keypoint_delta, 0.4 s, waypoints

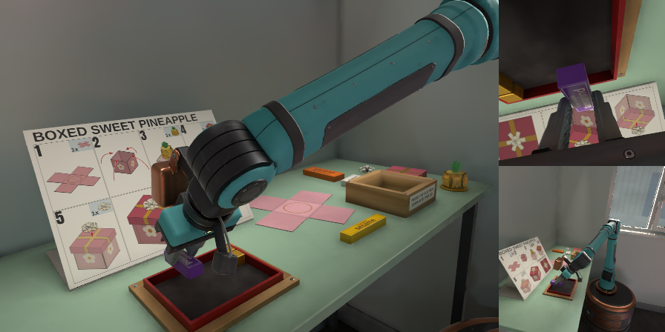R -122 266 502, -43 76 49, -76 -1 -65, 25. Camera 335, -1 24 97, 100 5 0

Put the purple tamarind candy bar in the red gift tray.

R497505494497501497504501502
